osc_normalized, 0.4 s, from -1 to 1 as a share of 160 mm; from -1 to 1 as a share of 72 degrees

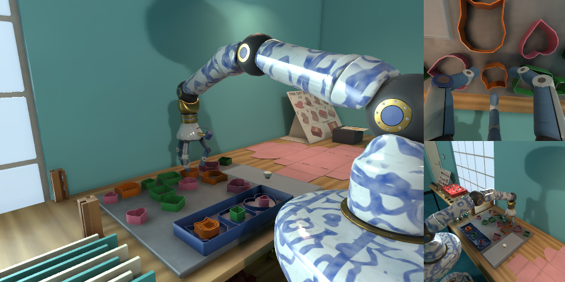R 694 -17 57, 0 0 -100, 35 94 0, 61, tips 0 -39 147, 33 19 147, -33 19 147. Base. Camera -85 477 354, 78 -59 -23, -61 -79 -3

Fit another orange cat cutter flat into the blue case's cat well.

[0.003, 0.000, -0.115, 0.000, 0.000, 0.000, 0.10, 0.000, 0.000, 0.000, 0.000, 0.000, 0.000, 0.000, 0.000, 0.000, 0.000, 0.000, 0.000]
